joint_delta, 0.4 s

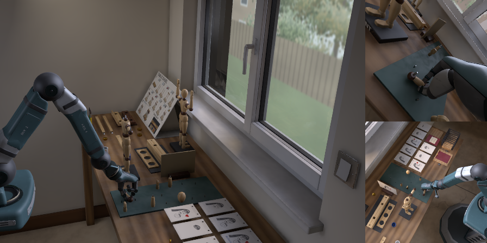R joints -15 28 130 -16 -4, 519 133 24, 4 -4 -100, 95 31 2, 3, tips 15 34 124, 16 59 125, 6 45 65. Torso joints 560. Base. Camera 380 -1376 1004, 21 90 -39, 98 -21 4

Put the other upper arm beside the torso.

R515502522464711497t500504499i500496499m500500500 B500500500
